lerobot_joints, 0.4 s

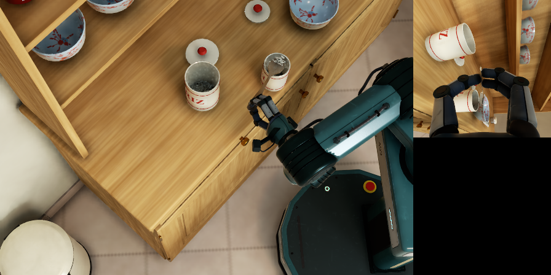R joints 57 -88 88 119 83 -87 40, 411 -214 1055, 58 -81 -11, -13 -22 97, 0, tips 0 -8 108, 10 5 109, -10 5 109. Torso joints 903. Camera 548 343 2408, -2 -33 -94, -100 5 0
{"j1.pos": 56.7, "j2.pos": -87.9, "j3.pos": 87.6, "j4.pos": 119.1, "j5.pos": 83.0, "j6.pos": -86.6, "j7.pos": 40.2, "grip.pos": 0, "thumb_x.pos": 0.0, "thumb_y.pos": -8.4, "thumb_z.pos": 108.2, "index_x.pos": 9.7, "index_y.pos": 5.3, "index_z.pos": 109.4, "middle_x.pos": -9.7, "middle_y.pos": 5.5, "middle_z.pos": 108.9, "t1.pos": 903.0}

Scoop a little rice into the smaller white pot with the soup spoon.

{"j1.pos": 69.7, "j2.pos": -92.3, "j3.pos": 69.5, "j4.pos": 137.5, "j5.pos": 68.5, "j6.pos": -84.7, "j7.pos": 59.2, "grip.pos": 0, "thumb_x.pos": 0.0, "thumb_y.pos": 6.0, "thumb_z.pos": 97.5, "index_x.pos": 9.7, "index_y.pos": -8.9, "index_z.pos": 98.9, "middle_x.pos": -9.7, "middle_y.pos": -5.7, "middle_z.pos": 101.1, "t1.pos": 901.9}
